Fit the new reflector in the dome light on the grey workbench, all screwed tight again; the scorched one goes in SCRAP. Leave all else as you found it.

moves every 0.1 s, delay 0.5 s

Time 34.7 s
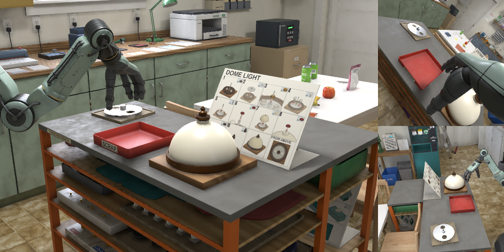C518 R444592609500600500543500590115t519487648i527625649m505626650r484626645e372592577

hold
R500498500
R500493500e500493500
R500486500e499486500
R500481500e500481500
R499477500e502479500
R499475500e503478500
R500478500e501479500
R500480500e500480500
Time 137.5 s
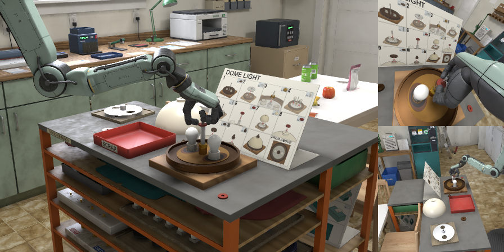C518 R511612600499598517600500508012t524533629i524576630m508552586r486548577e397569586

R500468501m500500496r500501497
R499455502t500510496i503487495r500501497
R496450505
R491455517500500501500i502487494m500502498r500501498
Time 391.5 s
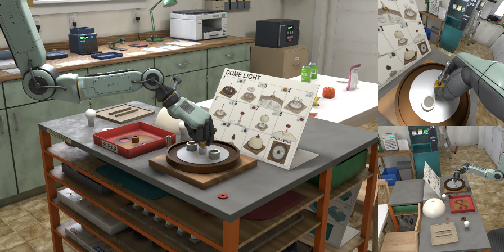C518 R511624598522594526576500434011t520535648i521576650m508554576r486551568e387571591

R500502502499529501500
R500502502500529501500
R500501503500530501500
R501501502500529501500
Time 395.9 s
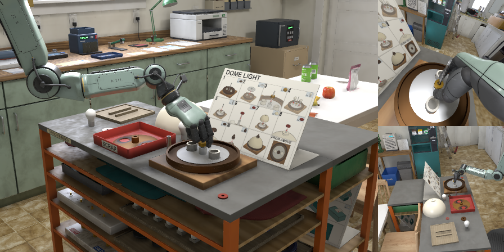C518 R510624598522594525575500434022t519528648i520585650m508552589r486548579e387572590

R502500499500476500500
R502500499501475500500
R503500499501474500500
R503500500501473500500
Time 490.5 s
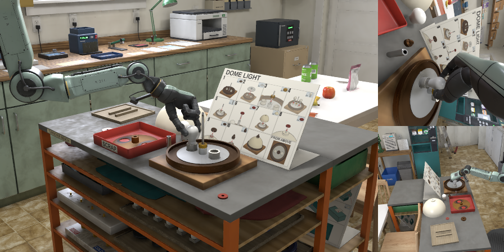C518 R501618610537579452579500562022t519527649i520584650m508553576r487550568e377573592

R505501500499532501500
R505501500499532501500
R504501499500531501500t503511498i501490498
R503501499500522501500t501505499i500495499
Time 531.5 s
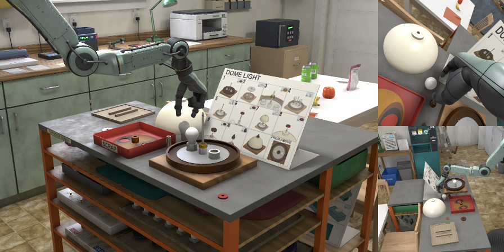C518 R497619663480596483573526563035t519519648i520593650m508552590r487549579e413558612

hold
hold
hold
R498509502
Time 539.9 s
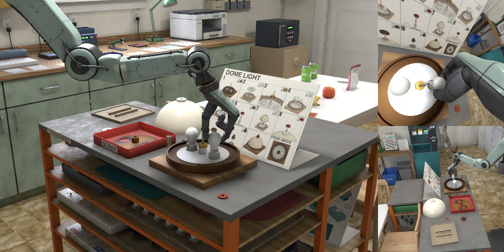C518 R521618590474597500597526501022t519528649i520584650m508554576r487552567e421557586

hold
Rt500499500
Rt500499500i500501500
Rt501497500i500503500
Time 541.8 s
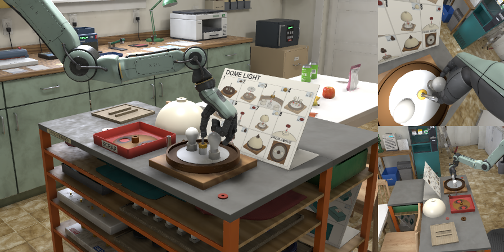C518 R521618590476597509591526467035t519519649i520593650m508553589r487548579e420557589

R499501502501467500500
R500500501501468500500
R499500502500468500500
R499499502500467500500
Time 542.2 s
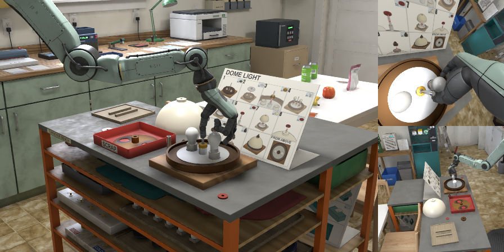C518 R521618590474597500597526499037t519518649i520594650m508553589r487548579e420557587

R499499501501467500500
R498500501501468500500
R498500501500468500500
R498499501500468501500t500502500i499499500
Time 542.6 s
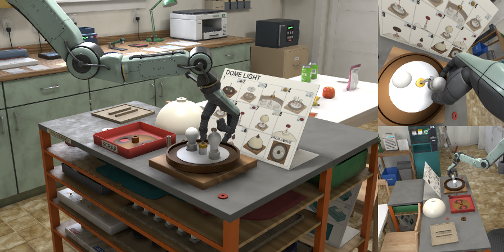C518 R520618590478597485581526552037t519517649i520595650m508553589r487548579e425554584

R498499501500467501500t500504500i500497500
R498500501500467500500t500502500i500499500
R498500500501468500500t500504500i500496500
R498499500501470501500t500506500i500494500
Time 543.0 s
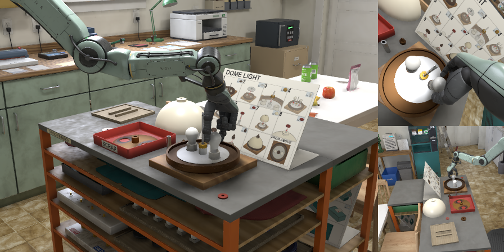C518 R520618590487597478551526582037t519517649i520595650m508553589r487548579e431548582

R499499500500482500500t500510500i500490500
R499500500500494500500t500506500i500493500
R499500500t500503499i500496499m500500499
R500499500500503500500t501507498i501493498m500500496r500500497
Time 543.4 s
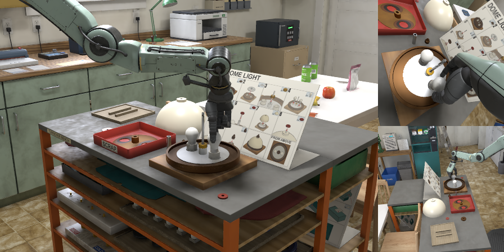C518 R520618591499597474504526597034t519520649i520593650m508553589r487548579e440539582

R501500500500514500500t501511498i502489498r500500496
R502500500500526500500m500500496
R502500500500531500500t501512498i501489498m500500496r500500497
R502500500500532500500t502513498i501488498m500500496r500500497
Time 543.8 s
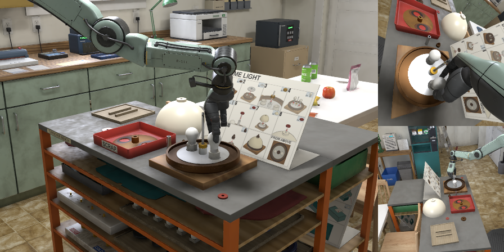C518 R520618590503597475489526596024t519526649i520585650m508553589r487548579e443535582

R502500499500532500500m500500496r500500497
R502500499500531500500m500500496r500501497
R502500499499531500500m500500496r500501497
R501501499499531500500
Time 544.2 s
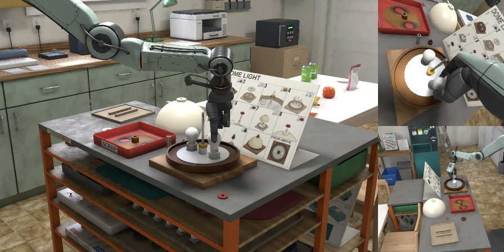C518 R520618591494597475520526595022t519527648i520584650m508553584r487548575e438542582

R501501499500532499500m500501497r500501497
R501501498500532499500
R501500498499531500500
R500501498499531500500r500502499
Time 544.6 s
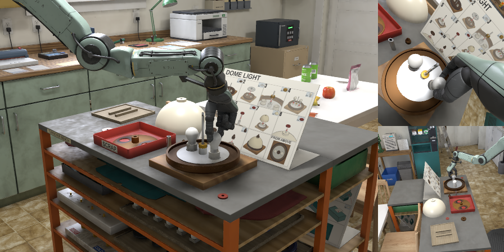C518 R521618590481596482567526570022t519528649i520584650m508553578r487549571e430549582

R500501498500532500500
R500501498500532500500
R500501498499531500500
R499501498499529500500t501509498i501491498
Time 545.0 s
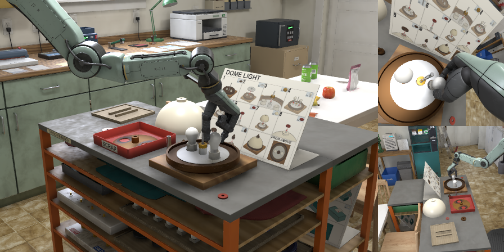C518 R521618590475597492592526530022t519528649i520584650m508554576r487550568e423555584

R499501499500519500500t500503499i500497499
R500501500500507501500t500499500i500501500
R500500500
R500500500499498500500t500499500i500501500
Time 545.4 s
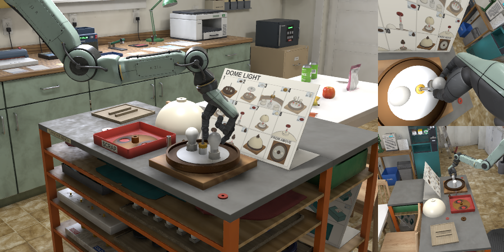C518 R521618590475597505595526483022t520528649i520584650m508554576r487552568e420557587

R500500501500486500500t500499500i500501500
R500500502500474500500t500498500i500502500
R500500502500469500500t500495500i500505500m500499502r500499502
R500500502500468500500t500492500i500508500m500499507r500498506
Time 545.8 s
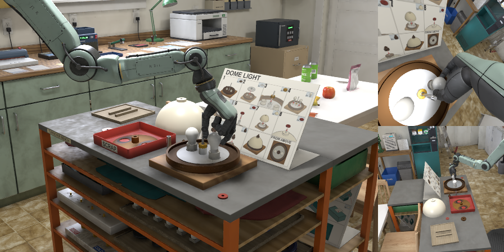C518 R521618590475596508592526472025t519526649i520586650m508554576r487552568e420557588

R500499502501469499500i500507500
R500499502501469500500m500500507r500499507
R499499502500468500500m500500507r500499506
R499500501501468500500r500499505
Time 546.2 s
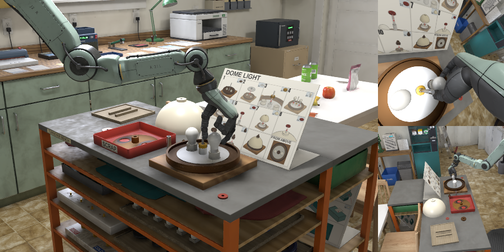C518 R521618590473596499596527504028t519524649i520588650m508554576r487552568e421556586

R499500501501468500500r500499503
R498500501500469500500m500500502
R498500501500469500500
R498499501501468501500t500502500i500499500
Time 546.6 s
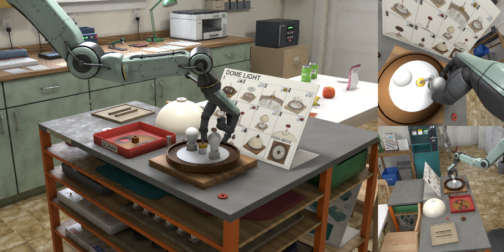C518 R520618590479596485580526554037t519518649i520595650m508553587r487549577e425553584

R498499501500468501500t500504500i500496500m500500499
R498500500500469500500t500501500i500499500m499500500
R498500500501469500500t500504500i500496500
R498499500500471500500t500506500i500494500
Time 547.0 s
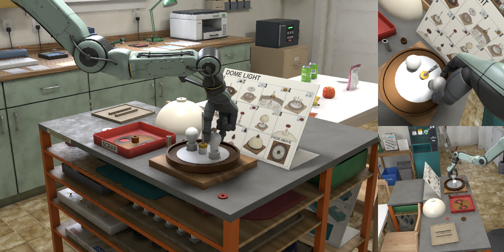C518 R520618590487597477550526583037t519517649i520595650m508552589r487549579e432548582

R499499500500482500500t500509500i500490500
Ri500493500
Rt500503499i500496499m500500499
R500500501500502500500t501507498i501492498m501500497r500500497
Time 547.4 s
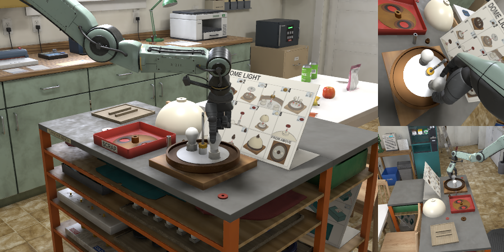C518 R520618590500597474499526597033t519521649i520592650m507552589r487549579e440539582

R501500501500513500500t501511497i502488497m501500496
R502500500500526500500t501511498i501489498m500500496r500500496
R502499500500531500500t501512498m500500496r500500497
R502499500500532500500m500500496r500500497
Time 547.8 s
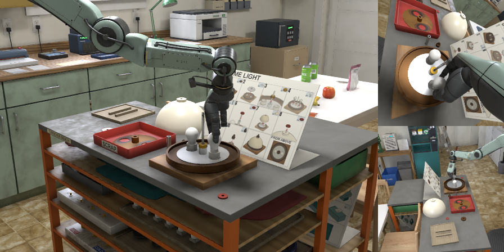C518 R520618590503597475489526596024t520526649i520586650m507552589r487549579e443535582

R502500499500532500500i501489498m500500496r500500497
R502500499500532500500m500500496r500501497
R502500499499531499500
R501500499499531499500m500500496r500501497
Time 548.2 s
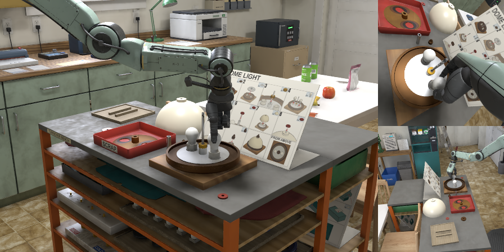C518 R520618591494597475520526595022t519527648i520584650m508552584r487549575e438542582

R501500498500531500500
R501500498500531500500m500501497r500501497
R501500498499532500500
R500500498499532500500
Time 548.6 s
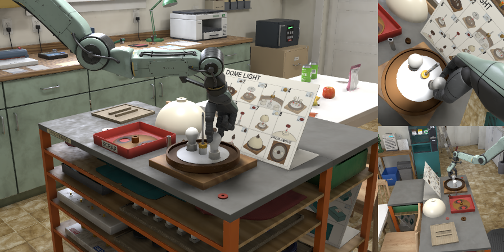C518 R521618590483597480563526573022t519527648i520584650m508553580r487549572e430550582

R500500498500531500500r500501499
R500500498500531500500
R500500498499531500500
R499500498499529500500t501509499i501491499
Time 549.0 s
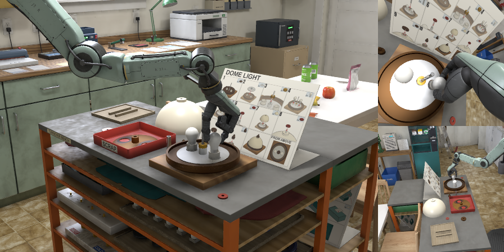C518 R521618590475596491590526535022t519528648i520584650m508553576r487551568e423555584

R499500499499519500500t500503500i500497500
R500500500500508500500t500499500i500501500
hold
Rt500499500
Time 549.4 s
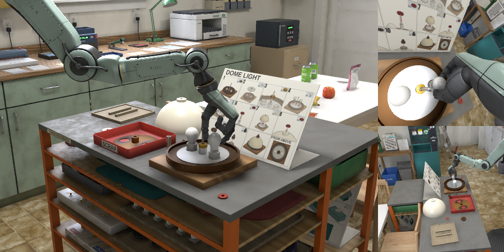C518 R521618590474597504596526488022t520528648i520584650m508554576r487551568e420557587

Rt500499500i500501500
Rt500497500i500503500
Rt500493500i500508500m500499504r500498504
Ri500507500m500499508r500499506
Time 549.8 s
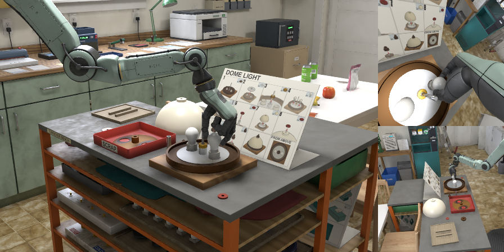C518 R521618590475597508592526471025t519526648i520586650m508554576r487552567e420557588

Ri500504500m500499510r500499506
R500500500500498500500r500499507
R500499500500486500500m500500506r500499506
R500499501500474500500i500501500r500499505
R500500502500469500500t501499500i500502500
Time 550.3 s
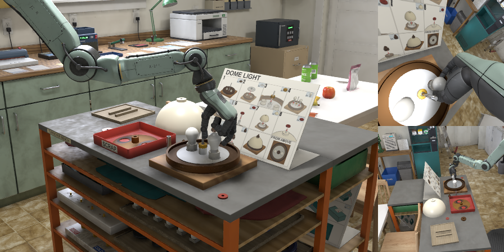C518 R521618590475597508592526472033t519520648i520592650m508552579r487550571e420557588

R500500502500468500500
R500500502500468500500t500499500m500500501
R499500502500468500500
R499499502501469500500
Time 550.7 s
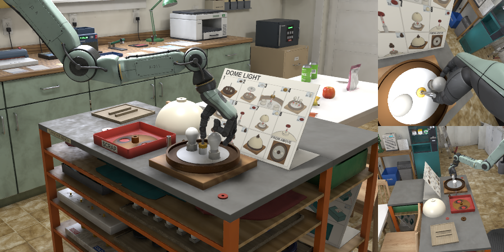C518 R521618590474597502596526492035t519519648i520593650m508552588r487549578e420557587

R498499501501469500500
R499499501500468500500
R498500502500468500500
R499500501501469500500
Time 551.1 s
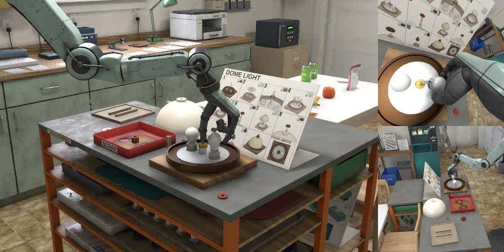C518 R521618590476596489588526539037t519518648i520595650m508552590r487549579e424554584

R498500501501469501500t500501500i500498500
R498499501500468501500t500504500i500497500m500500499
R498500500500468500500t500501500i500499500m500501500
R498500500500469500500t500504500i500497500
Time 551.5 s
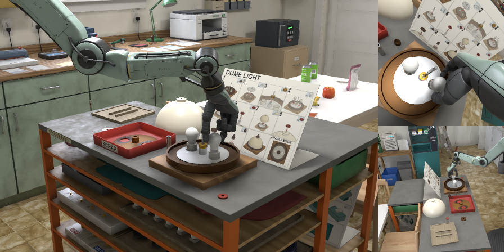C518 R520618590486597478555526580037t519518648i520595650m508552590r487549579e430550583

R498499500500471500500t500506500i500494500
R499499500500482500500t500510500i500490500
Rt500506500i500493500
Ri500496499m500499499
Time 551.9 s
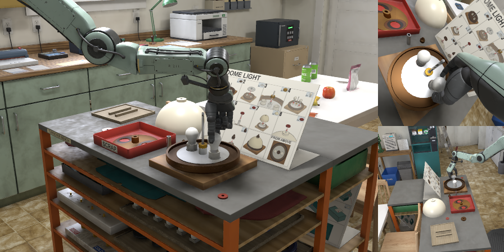C518 R520618590497597474510526596034t519520648i520593650m508553589r487549579e438541582

R500499500500503501500t501507498i501492498m500499496r500500497
R501500500500514500500t501511498i501488498
R502500500500526500500i501489498m500500496r500500496
R502499500500531500500t501512498i501488498m500500496r500500497
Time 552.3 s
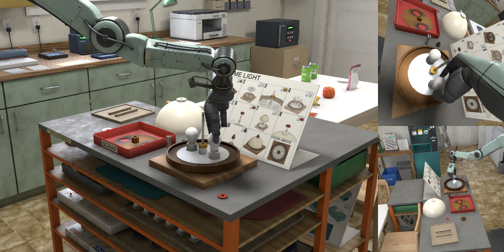C518 R520618590503597474488526596024t519527649i520586650m508553590r487549579e443536582

R502500499500532500500m500500496r500500497
R502500499500531499500m500500496r500500497
R502500499500531499500m500500496r500500497
R502500499500532500500m500500496r500501497
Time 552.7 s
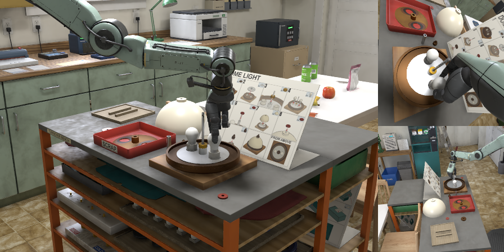C518 R520618590497597474508526596022t519527648i520584650m508552586r487549576e440539582

R502500499500532500500
R501500498499531499500m500501497r500501497
R501500498499531499500
R501500498500531500500
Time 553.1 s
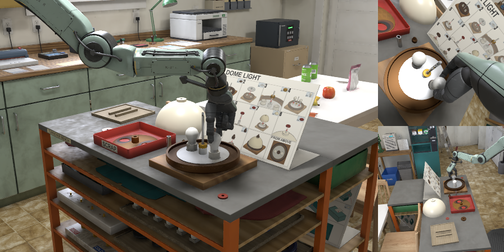C518 R520618590485597479553526581021t519528648i520584650m508552581r487549572e432548582

R501500498500531500500m500501499r500501498
R500500498499532500500
R500500498499532500500
R500500498499531500500
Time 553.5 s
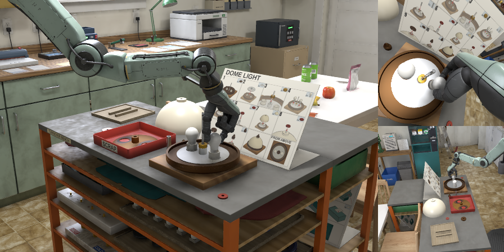C518 R521618590477597488585526546022t520528648i520584650m508553577r487550569e424554584

R499500498500529500500t500509498i501491498r500501500
R499500498500519500500t500503500i500497500r500501500
R500500499499507500500t500499500i500501500r500499500
Rr500499500
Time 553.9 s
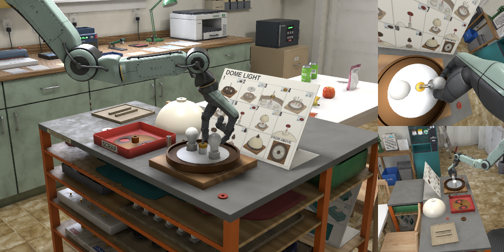C518 R521618590474596500596526500022t520528648i520584650m508554576r487551567e421557586

R499500500500498500500t500499500i500501500
R500500501500486500500i500501500
R500500501500474500500t500499500i500501500
R500500502500469500500t500496500i500505500m500500501r500500501
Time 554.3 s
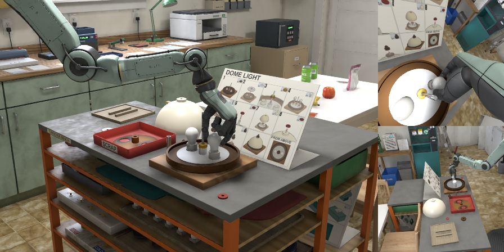C518 R521618590475597508592526471024t520526649i520585650m508554576r487551567e420557588

R500500502500468500500t500492500i500508500m500499506r500498506
R500500502501468500500t500492500m500498509r500499508
R499500502501468500500m500498509r500500508
R499499502500468500500m500500507r500499507
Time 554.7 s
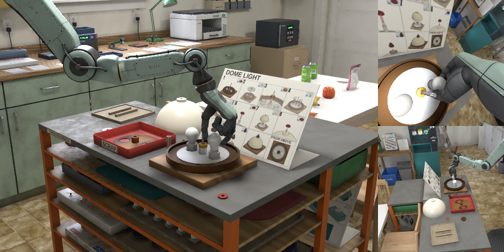C518 R521618590474597500597526497026t520526649i519587650m508554576r487551567e420557587

R499500502500469500500m500500505
R499500501501469500500r500499503
R498500501501468501500
R498499501500468501500
